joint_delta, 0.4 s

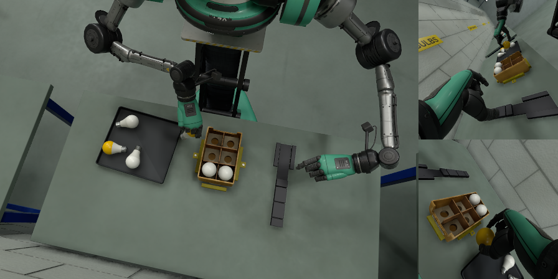R joints 28 40 -61 133 12 -81 46, 346 -35 1013, 8 -5 -100, 90 43 5, 28, tips 15 17 124, 15 75 125, 6 45 63, -10 43 56, -22 42 51. L joints 8 61 -6 81 121 -80 -88, 413 363 1034, 11 -36 -93, -23 90 -38, 43, tips 15 -7 124, 15 -86 126, 7 -44 74, -10 -40 66, -21 -39 59. Torso joints 418. Base. Camera 651 85 1941, -28 -6 -96, -20 98 -1

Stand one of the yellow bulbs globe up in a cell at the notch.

R485460570494601540556485t501512498i501488498m500500500r500499500l501499500 Lt500500500i499500500m500500500r500500500l500500500 B500500500
